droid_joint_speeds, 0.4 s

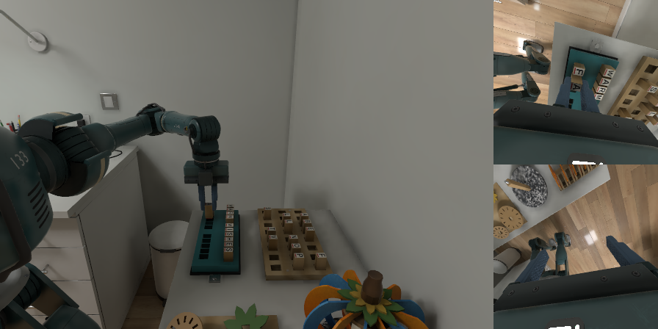R joints 163 57 -135 94 -55 108 -152, 373 -361 290, 0 0 -100, 0 -100 0, 110. L joints 125 89 -117 128 -85 95 -36, 320 362 53, 1 -1 -100, 97 26 1, 19. Torso joints 264. Base. Camera 564 -266 432, -20 91 -36, 97 22 1

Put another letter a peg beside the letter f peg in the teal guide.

[0.00, 0.00, 0.00, 0.00, 0.00, 0.00, 0.00, 0.00, -0.03, 0.01, -0.01, 0.01, -0.03, -0.03, 0.00, 0.91, 0.000, 0.000, 0.000, 0.000]
